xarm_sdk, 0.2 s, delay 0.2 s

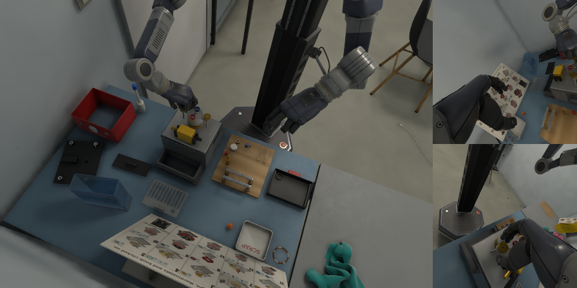R 503 -80 225, 0 0 -100, -74 67 0, 34, tips 14 22 124, 23 71 125, 6 71 125, -10 40 66, -21 39 59. L 457 270 414, 25 -9 -97, -91 33 -26, 64, tips 15 -7 125, 24 -86 126, 7 -86 126, -10 -41 66, -21 -39 59. Base. Camera 898 404 1068, -38 -30 -88, -67 74 4
right.set_servo_cartesian([502.9, -80.0, 224.8, 179.9, 0.0, -132.2])
right.set_gripper_position(303)
right.move_thumb(14.4, 21.9, 124.0)
right.move_index(23.4, 70.7, 124.8)
right.move_middle(6.4, 71.4, 125.1)
right.move_ring(-9.8, 40.2, 65.9)
right.move_little(-21.1, 38.8, 59.2)
left.set_servo_cartesian([457.3, 270.3, 413.6, -164.8, 0.2, -110.0])
left.set_gripper_position(570)
left.move_thumb(14.8, -7.0, 124.6)
left.move_index(23.7, -86.4, 125.5)
left.move_middle(6.7, -86.4, 125.6)
left.move_ring(-9.8, -40.5, 65.9)
left.move_little(-21.4, -38.7, 59.2)
base.move(0.0, 0.0, 0.0)

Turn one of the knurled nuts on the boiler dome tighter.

right.set_servo_cartesian([503.7, -81.4, 224.5, 180.6, 0.1, -133.2])
right.set_gripper_position(192)
right.move_thumb(15.0, 28.8, 124.0)
right.move_index(23.4, 65.7, 124.8)
right.move_middle(6.4, 65.0, 125.1)
right.move_ring(-9.9, 40.1, 65.3)
right.move_little(-20.8, 38.8, 59.2)
left.set_servo_cartesian([457.4, 270.2, 413.6, -164.8, 0.1, -110.0])
left.move_thumb(14.8, -6.7, 124.6)
left.move_index(23.7, -86.1, 125.8)
left.move_middle(6.6, -87.0, 125.6)
left.move_ring(-9.9, -40.2, 65.4)
left.move_little(-21.2, -38.6, 59.1)
